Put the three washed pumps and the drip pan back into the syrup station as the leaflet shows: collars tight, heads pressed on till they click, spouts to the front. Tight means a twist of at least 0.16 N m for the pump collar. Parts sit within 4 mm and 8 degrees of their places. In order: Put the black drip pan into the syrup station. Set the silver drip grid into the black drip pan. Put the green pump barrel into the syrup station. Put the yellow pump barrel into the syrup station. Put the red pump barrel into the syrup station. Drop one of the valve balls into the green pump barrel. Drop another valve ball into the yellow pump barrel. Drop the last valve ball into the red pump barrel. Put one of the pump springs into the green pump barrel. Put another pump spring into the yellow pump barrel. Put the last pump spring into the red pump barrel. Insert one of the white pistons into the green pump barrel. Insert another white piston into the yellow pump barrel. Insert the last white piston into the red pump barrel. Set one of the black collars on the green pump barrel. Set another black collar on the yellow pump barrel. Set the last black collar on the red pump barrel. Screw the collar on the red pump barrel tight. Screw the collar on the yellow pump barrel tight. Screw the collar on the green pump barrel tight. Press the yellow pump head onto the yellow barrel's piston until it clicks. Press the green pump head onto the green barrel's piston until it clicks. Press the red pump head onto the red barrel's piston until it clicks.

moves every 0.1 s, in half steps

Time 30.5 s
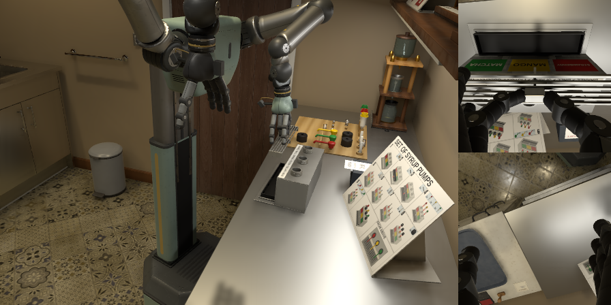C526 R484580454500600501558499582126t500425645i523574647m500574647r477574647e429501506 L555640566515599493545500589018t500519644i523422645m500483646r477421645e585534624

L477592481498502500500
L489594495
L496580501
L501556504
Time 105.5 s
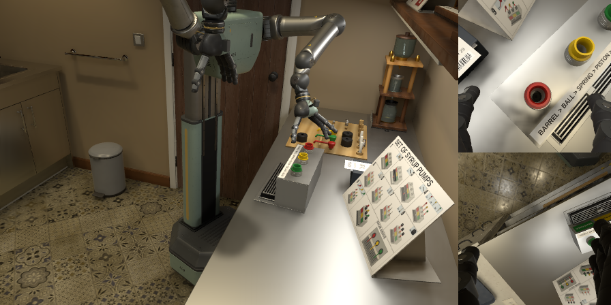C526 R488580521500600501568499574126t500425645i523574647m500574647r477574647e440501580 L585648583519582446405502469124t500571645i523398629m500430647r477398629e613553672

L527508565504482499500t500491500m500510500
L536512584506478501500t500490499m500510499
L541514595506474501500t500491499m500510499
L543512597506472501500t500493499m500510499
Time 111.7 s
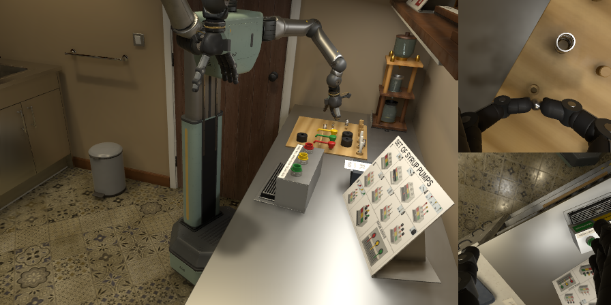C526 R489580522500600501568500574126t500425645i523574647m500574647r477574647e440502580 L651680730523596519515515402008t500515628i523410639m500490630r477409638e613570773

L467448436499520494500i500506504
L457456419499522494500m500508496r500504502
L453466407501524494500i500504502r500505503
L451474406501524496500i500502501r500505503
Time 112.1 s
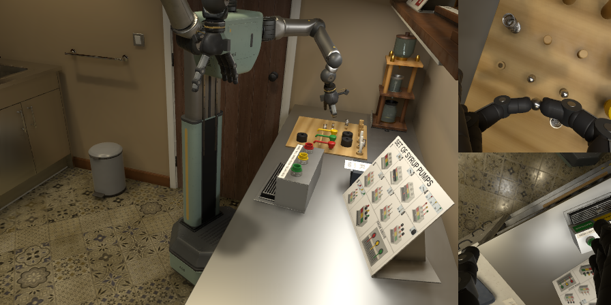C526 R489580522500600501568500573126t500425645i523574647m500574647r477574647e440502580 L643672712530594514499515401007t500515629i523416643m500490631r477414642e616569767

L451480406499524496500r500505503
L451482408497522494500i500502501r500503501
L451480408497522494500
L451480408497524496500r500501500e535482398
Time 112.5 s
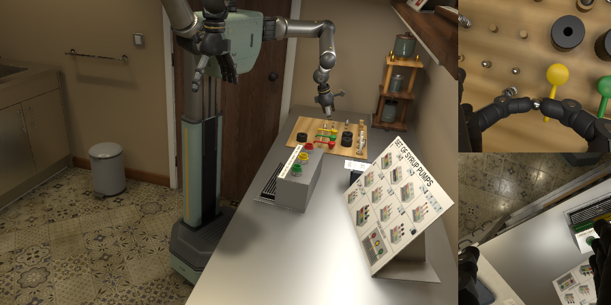C526 R489580522500600501568500574126t500425645i523574647m500574647r477574647e440502580 L632668691536593507482514403007t500515629i523418644m500490631r477418643e625568750

Re504500497 L453482407497524496500i500502501r500503501e529470387
L453480407497524494500e522462378
L451482408497524494500e511464375
L451482410497522496500e500462379
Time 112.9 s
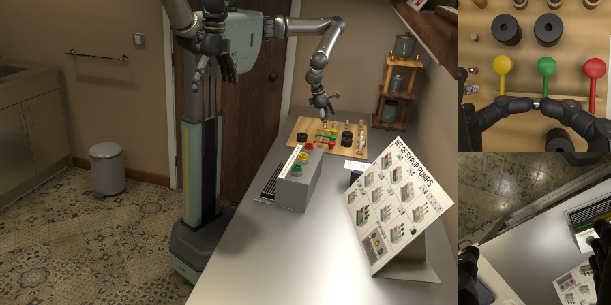C526 R489580522500600501568499574126t500425645i523574647m500574647r477574647e440501580 L622664669540592498465514407007t500515629i523419644m500490631r477421644e630561724

L453480409497522496500e490468384
L453480409496524497500e484478395
L453482409496524497500e476472398
L455482409496524497500e471472405
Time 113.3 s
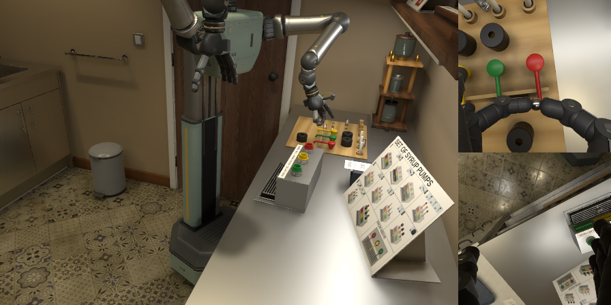C526 R489580522500600501568500574126t500425645i523574647m500574647r477574647e440501580 L613660649542590489450513414007t500515629i523419644m500490631r477421644e626554700

L455482409495524495500
L453480409496524497500
L453480409496524497500
L456482411494522497500
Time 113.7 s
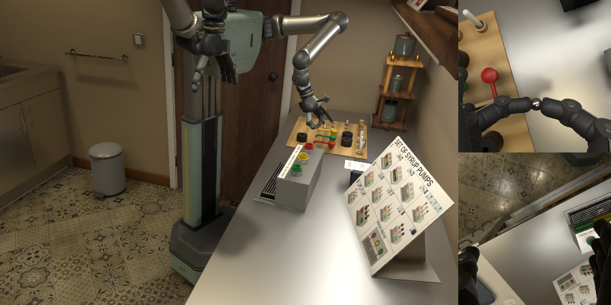C526 R488580521500600501568499574126t500425645i523574647m500574647r477574647e440501580 L603656627542588479436512424007t500515629i523419644m500490631r477421644e619551683

L453482409494524497500
L453480407494524497500e464494444
L455480407494524497500e463492449
L455480407494524497500
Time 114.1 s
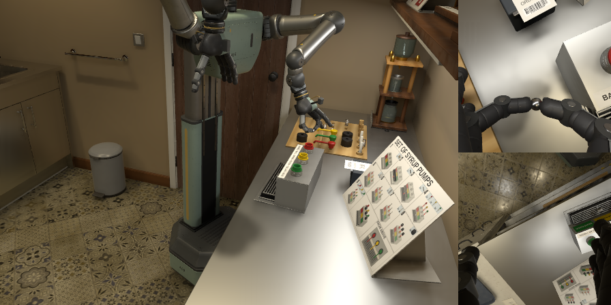C526 R488580521500600501568499574126t500425645i523574647m500574647r477574647e440501580 L593652606539586468424512437007t500515629i523419644m500490631r477421644e612550671

L455480409494524497500
L455480409494524499500
L456480411494524499500e473512467
L455480409492524499500e471516466
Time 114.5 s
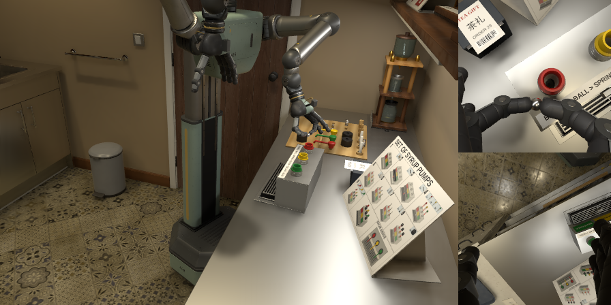C526 R489580522500600501568499573126t500425645i523574647m500574647r477574647e440501580 L583648585534584458414511451007t500515629i523419644m500490631r477421644e605551662

L453480409492524499500
L456482411494524499500
L455480409494524499500
L455482409492522499500
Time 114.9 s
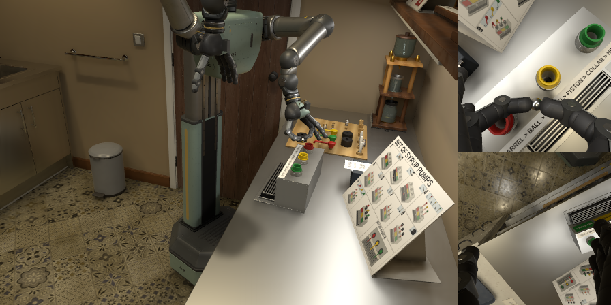C526 R488580521500600501568499574126t500425645i523574647m500574647r477574647e440501580 L573644564527582450406510467007t500515629i523419644m500490631r477421644e596552654

L457488409492522499500
L462494410492524499500
L468504415492522499500
L476514427494520501500
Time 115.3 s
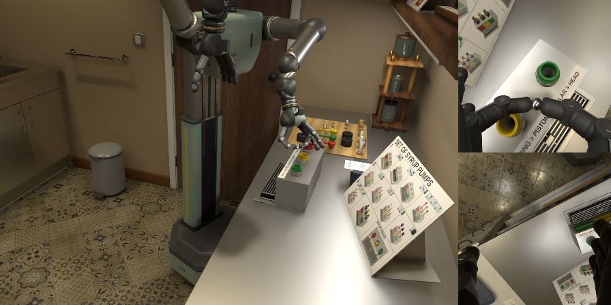C526 R488580521500600501568499574126t500425645i523574647m500574647r477574647e440501580 L565644544518580442402509482007t500515629i523419644m500490631r477421644e587556647

L485520446496516501500
L496520468496510501500
L500514488
L502504500
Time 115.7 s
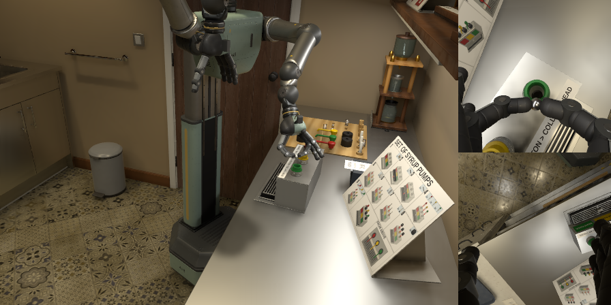C526 R489580521500600501568499574126t500425645i523574647m500574647r477574647e440501580 L564648537514579440401509488007t500515629i523419644m500490631r477421644e582560644

hold
hold
hold
hold
L501498506
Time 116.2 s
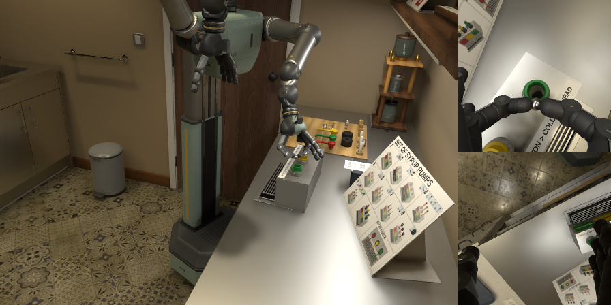C526 R488580521500600501568499574126t500425645i523574647m500574647r477574647e440501580 L564648537514579440401509488007t500515629i523419644m500490631r477421644e582561644

L503498508
hold
hold
L499498504
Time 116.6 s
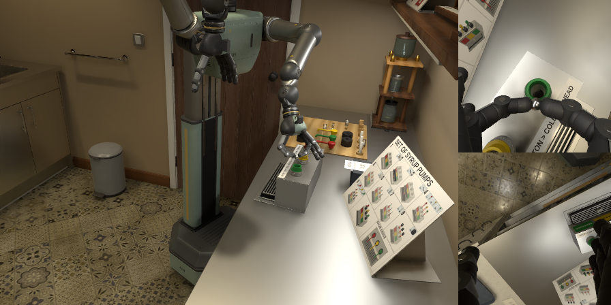C526 R489580522500600501568499574126t500425645i523574647m500574647r477574647e440501580 L564648538514579440401509488007t500515629i523419644m500490631r477421644e582561644

hold
L498498500
L499498496
L501500492
L500500486
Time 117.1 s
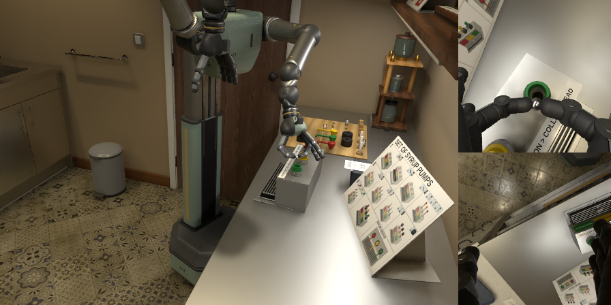C526 R489580522500600501568499574126t500425645i523574647m500574647r477574647e440501580 L564649536514579440401509488007t500515629i523419644m500490631r477421644e581561643

L500502486
L500502488
L499504494
L500504500
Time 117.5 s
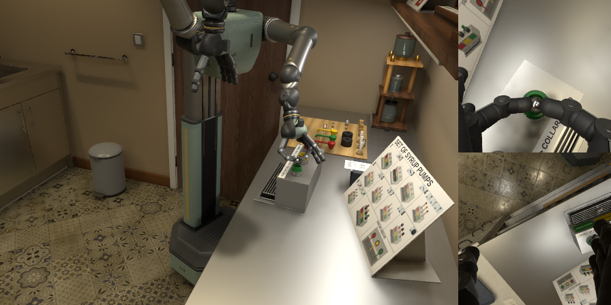C526 R488580521500600501568499574126t500425645i523574647m500574647r477574647e440501580 L564650533514579440401509488007t500515629i523419644m500490631r477421644e578563642

L501508504t500497499m500504498
L501508504t500501500m500501500
L499506504m500499500
Lt500501500
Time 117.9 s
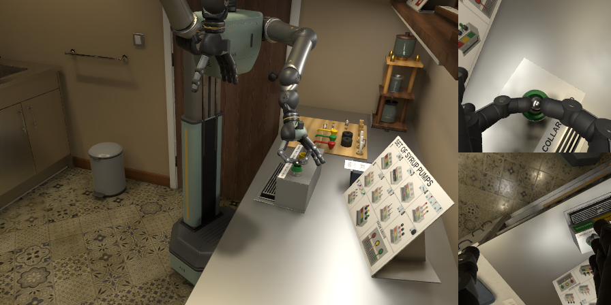C526 R489580522500600501568499574126t500425645i523574647m500574647r477574647e440501580 L564652533514579440401509488008t500516629i523419644m500490631r477421644e578565641

Lt500502500i500497499m500497500r500497499
L501498504t500505500i500488493m500493500r500488493
Li500488492r500484490
Lt500503500i500491494m500495500r500484490
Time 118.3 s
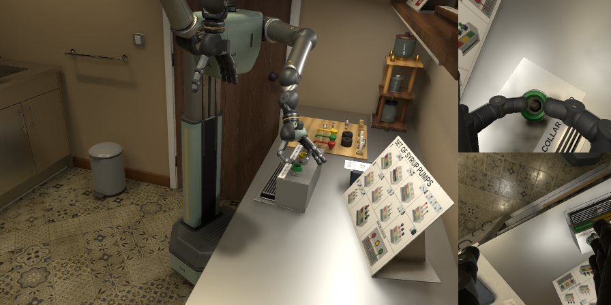C526 R488580521500600501568499574126t500425645i523574647m500574647r477574647e440501580 L564652533514579440401509488017t500519629i523411639m500484631r477412639e578565641

Lt500501500i500491493r500487491
L501486504t500501500i500490492m500498500
L501466504500498500500t500502500m500498500r500496496
L504452516502494500500m500498500
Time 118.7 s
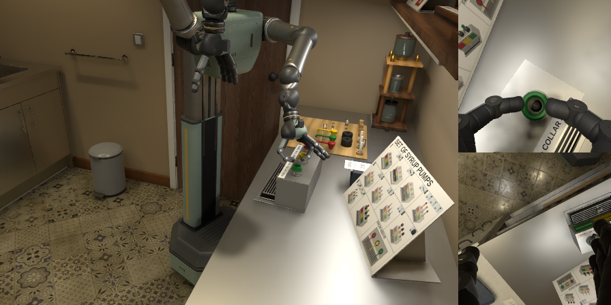C526 R489580521500600501568499574126t500425645i523574647m500574647r477574647e440501580 L564649533515579440401509488021t500520629i523400631m500481631r477399631e578563642

L513450535504490499500r500498498
L524460557506484501500
L535478582508480503500i500499499
L543492597510478503500
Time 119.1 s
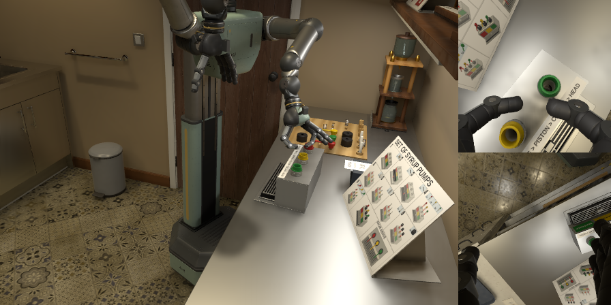C526 R488580521500600501568499574126t500425645i523574647m500574647r477574647e440501580 L569641544520581445403509477023t500521629i523398630m500480631r477398629e586554646

L546504601510478503500
L546510601510476503500
L542512601510476503500
L542512603510476503500
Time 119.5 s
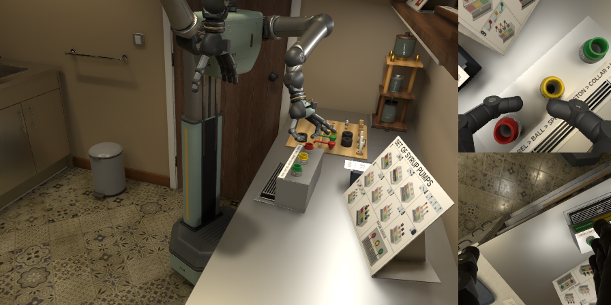C526 R489580522500600501568499574126t500425645i523574647m500574647r477574647e440501580 L579643566527585455408509461024t500522629i523398629m500480631r477397629e597551655

L544514603511478505500
L546514601509478505500
L546514603509476505500
L546514603511476505500
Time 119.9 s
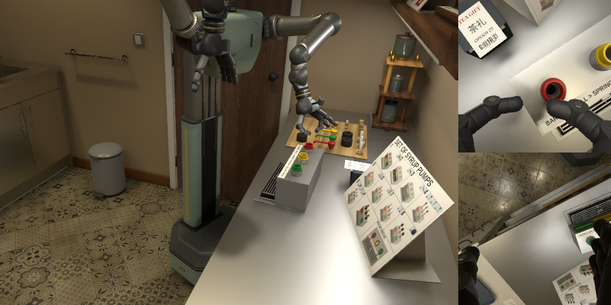C526 R489580522500600501568499574126t500425645i523574647m500574647r477574647e440501580 L589646588531589465416508446024t500522629i523398629m500480631r477397629e608551665

L546514603511476507500
L546514603509476507500e540494557
L544512601507476505500e529478553
L544512601509476505500e527480553
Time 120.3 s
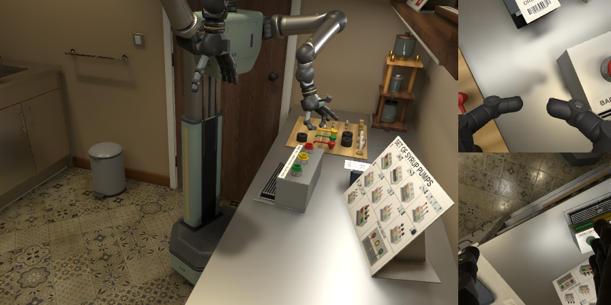C526 R489580522500600501568499574126t500425645i523574647m500574647r477574647e440502580 L599649610532592477427508432024t500522629i523398629m500480631r477397629e616549678

L544512601509478507500e533494564
L546512601507478507500e536500576
L546514603507476507500
L546514601507476509500
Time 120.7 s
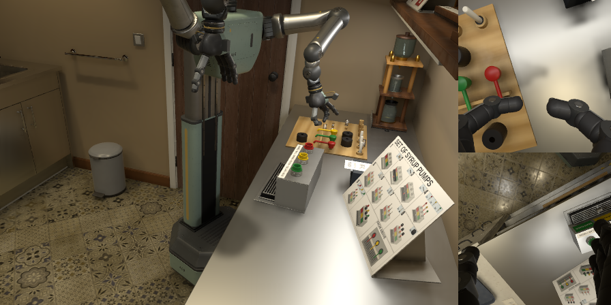C526 R489580522500600501568499574126t500425645i523574647m500574647r477574647e440501580 L609652632530594487439509421024t500522629i523398629m500480631r477397629e623548694

L546514601507476509500
L546512601505476507500
L546512601505478507500
L546512601505478507500e509508598
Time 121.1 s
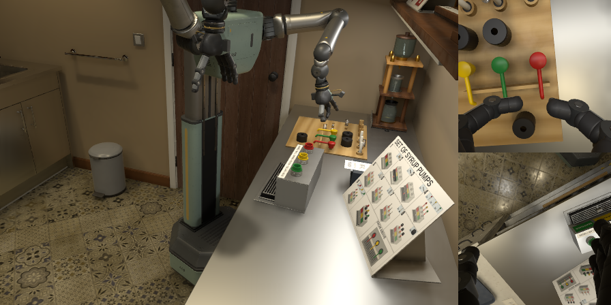C526 R489580522500600501568499574126t500425645i523574647m500574647r477574647e440501580 L619655654525597496453508412024t500522629i523398629m500480631r477397629e628551715

L546512603505476509500e501506597
L546512603505476509500e496520605
L548514602503476510500
L548514600503476508500
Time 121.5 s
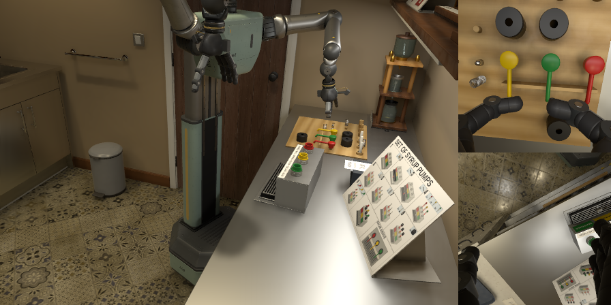C526 R489580522500600501568499574126t500425645i523574647m500574647r477574647e440502580 L629659677518598503469508405024t500522629i523398629m500480631r477397629e627555739

L546516601503478508500
L546520599503478508500
L544526599503476510500
L543534595501476510500
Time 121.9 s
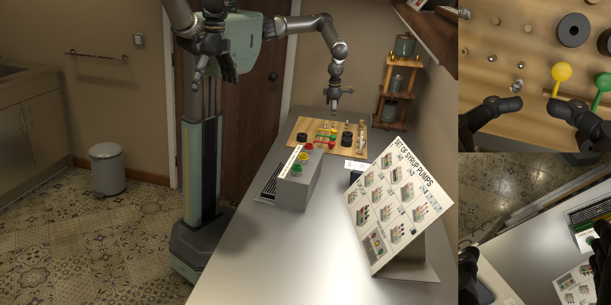C526 R489580522500600501568499574126t500425645i523574647m500574647r477574647e440502580 L638663698510599507486509401024t500522629i523398629m500480631r477397629e621561758

L543544591501476508500
L537554580501478508500
L529564565501480508500
Re504498497 L518562544501484506500e502526498
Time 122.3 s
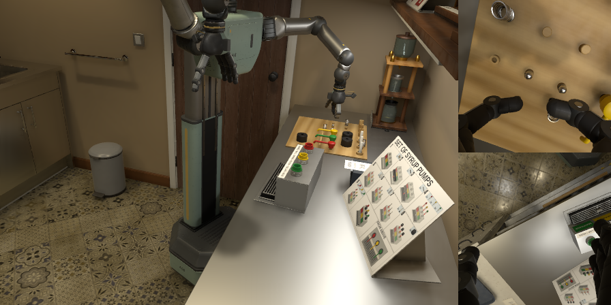C526 R489580522500600501568500574126t500425645i523574647m500574647r477574647e440502580 L647675716502600509502509400024t500522629i523398629m500480631r477397629e617566766

L506550517501490504500e505522489
L501534506500494502500
hold
L496500501
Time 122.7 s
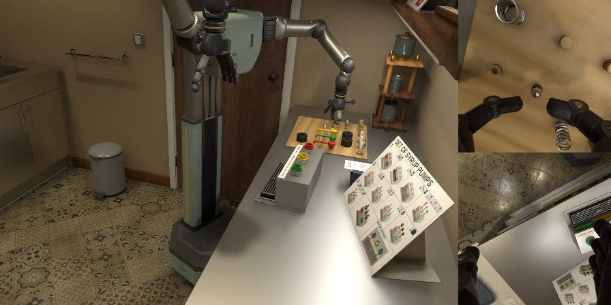C526 R489580522500600501568500574126t500425645i523574647m500574647r477574647e440502580 L648683719499600509507509401024t500522629i523398629m500480631r477397629e618569764

hold
hold
hold
hold
L497498496
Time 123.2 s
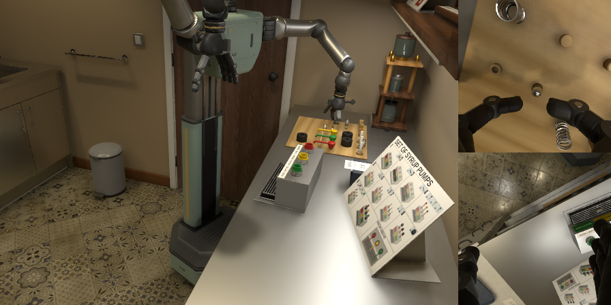C526 R489580522500600501568500574126t500425645i523574647m500574647r477574647e440502580 L648683719499600509507509401024t500522629i523398629m500480631r477397629e618569764

hold
hold
hold
L499506504
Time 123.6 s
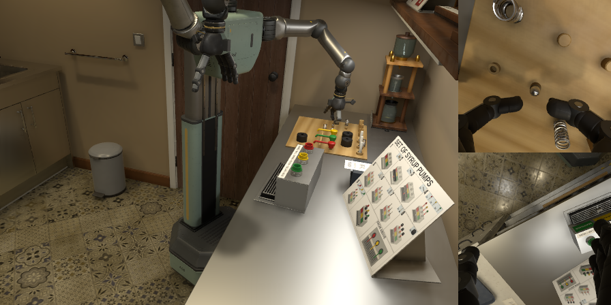C526 R489580522500600501568500574126t500425645i523574647m500574647r477574647e440502580 L648683718499600509507509401024t500522629i523398629m500480631r477397629e618569764

L499514506
L499520504500498498500
L500520500t500498500m500502500
L498518500500500500500t500495500m500505500
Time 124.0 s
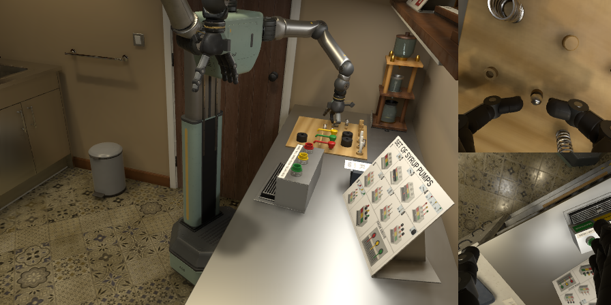C526 R489580522500600501568500574126t500425645i523574647m500574647r477574647e440502580 L648688719500600509508509401022t500521629i523398629m500481631r477397629e619570763

L498514500m500505500
Lt500496500m500505500
Lt500497500m500505500
L498498500t500497500m500505500
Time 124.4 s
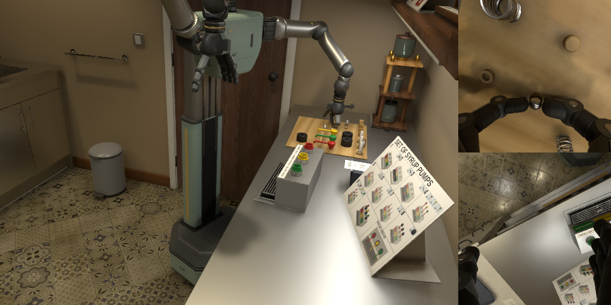C526 R489580522500600501568500574126t500425645i523574647m500574647r477574647e440502580 L648689719500600509507509401012t500517629i523398629m500487631r477397629e619571762

Lt500497500m500505500
Lt500496500m500501500
Lt500500499m500503498r500500501
Lt500499498i500503503m500506496r500503503
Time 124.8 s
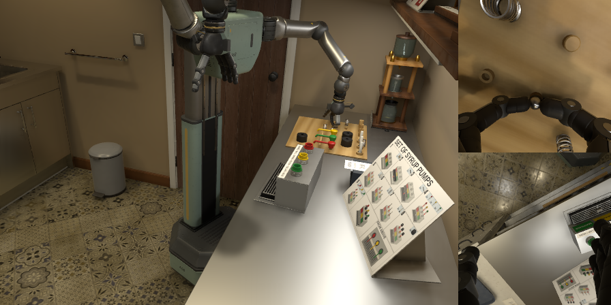C526 R489580522500600501568500574126t500425645i523574647m500574647r477574647e440502580 L648689719500600509507509401009t500515629i523398629m500488631r477397629e619571762

Lt500497497i500506505m500509494r500506505
L498496500i500506505m500508496r500506505
L498478500t500495498i500506505m500508497r500506505
L498458498500502498500i500506505r500506505
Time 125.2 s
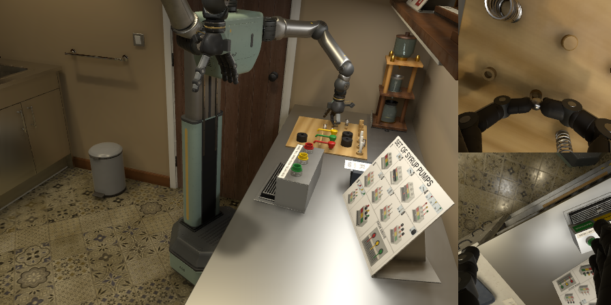C526 R489580522500600501568500574126t500425645i523574647m500574647r477574647e440502580 L648686718500600509507509401007t500515628i523404635m500490630r477404635e619571763

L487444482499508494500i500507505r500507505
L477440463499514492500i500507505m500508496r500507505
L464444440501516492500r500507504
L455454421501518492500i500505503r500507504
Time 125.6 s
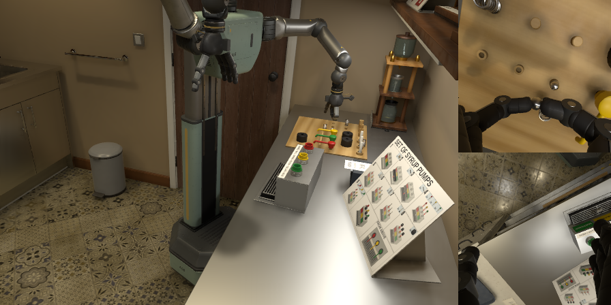C526 R489580522500600501568500573126t500425645i523574647m500574647r477574647e440502580 L642675708507599508498508400007t500515629i523411640m500490631r477413640e618568765

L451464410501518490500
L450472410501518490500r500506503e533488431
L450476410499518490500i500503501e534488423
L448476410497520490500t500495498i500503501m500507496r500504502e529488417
